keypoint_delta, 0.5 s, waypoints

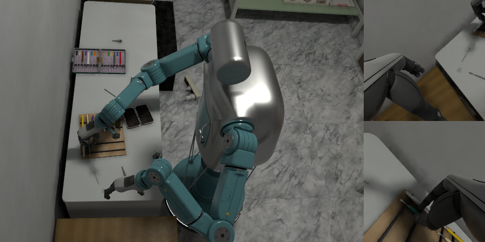R -211 1382 815, 0 100 0, -98 0 -21, 4, tips 15 33 124, 16 60 125, 6 44 75. L -41 1264 550, 0 100 0, 100 0 9, 96, tips 15 12 123, 21 -106 124, 4 -106 125. Base. Camera 1598, 10 82 57, 99 -13 0

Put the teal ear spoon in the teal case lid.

R508507501505501501496500499t500500500i500500500m500499500 L500500500 B500500500
